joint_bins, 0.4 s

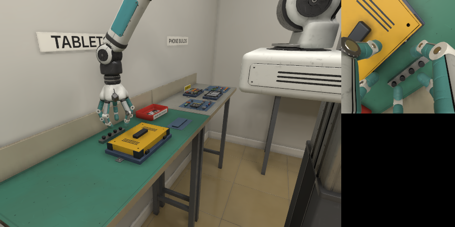R joints -8 54 90 1 37 16, 624 87 98, -3 1 -100, 99 -16 -3, 77, tips 0 -53 147, 41 -13 147, 25 34 147, -26 36 147, -40 -13 147. Torso joints 866. Base. Camera 105 640 401, 43 -83 -35, -89 -46 1

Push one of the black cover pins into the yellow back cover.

126 134 116 126 132 141 68 128 139 127 117 132 127 121 120 127 135 118 127 139 132 127 128 128 128 128
